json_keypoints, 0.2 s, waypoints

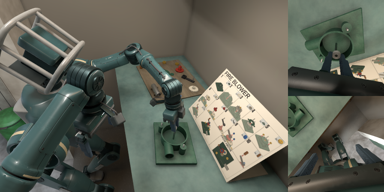R 277 -221 303, -1 0 -100, -35 -94 0, 110. L 535 -24 116, 17 -9 -98, 47 88 0, 22. Base. Camera 416 -518 733, -3 75 -67, 100 5 1
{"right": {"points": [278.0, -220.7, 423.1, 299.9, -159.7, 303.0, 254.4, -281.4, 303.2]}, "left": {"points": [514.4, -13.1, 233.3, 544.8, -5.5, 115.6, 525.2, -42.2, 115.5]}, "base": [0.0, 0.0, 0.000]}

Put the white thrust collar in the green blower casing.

{"right": {"points": [277.9, -220.9, 423.2, 299.9, -159.8, 303.1, 254.4, -281.6, 303.3]}, "left": {"points": [515.3, -11.9, 231.9, 540.5, -13.6, 114.1, 530.9, -31.6, 114.1]}}
